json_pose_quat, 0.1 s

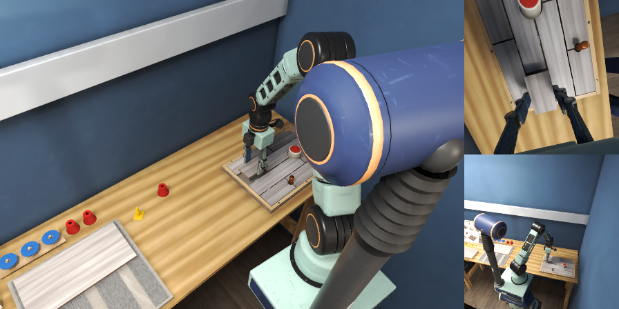R 463 -131 76, 0 0 -100, -99 -12 0, 56. Base. Camera -151 418 975, 56 -41 -72, -56 -83 4
{"arm": {"position": [0.463, -0.131, 0.076], "rotation": [0.001, -0.748, 0.664, 0.003], "gripper": 0.056}, "base": [0.000, 0.000, 0.000]}

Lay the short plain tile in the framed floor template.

{"arm": {"position": [0.464, -0.130, 0.056], "rotation": [-0.002, -0.747, 0.665, 0.000], "gripper": 0.046}}
